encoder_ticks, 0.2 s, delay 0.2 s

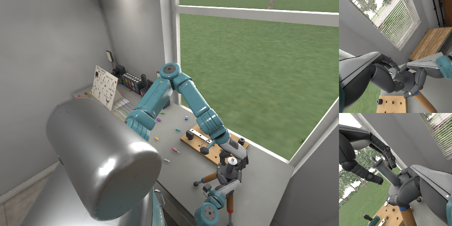R joints 49 4 -83 97 150 41 -18, 421 228 233, 8 99 -9, 100 -9 -3, 35, tips 16 21 123, 24 75 124, 7 67 124. L joints 133 60 -121 136 71 -60 64, 418 198 293, -1 1 -100, -95 30 1, 34, tips 15 -23 124, 24 -71 125, 6 -71 125. Torso joints 343. Base. Camera 215 -142 863, -4 76 -65, 100 0 -6
2608,2097,1101,3155,3752,2513,1841,35,16,21,123,24,75,124,7,67,124,3561,2731,672,3592,2856,1370,2777,34,15,-23,124,24,-71,125,6,-71,125,343,0,0,2048

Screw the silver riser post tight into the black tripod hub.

2608,2097,1100,3152,3747,2510,1842,21,15,36,121,23,65,123,6,60,121,3506,2515,743,3559,2891,1017,3424,26,15,-28,124,24,-67,125,6,-68,125,344,0,0,2048
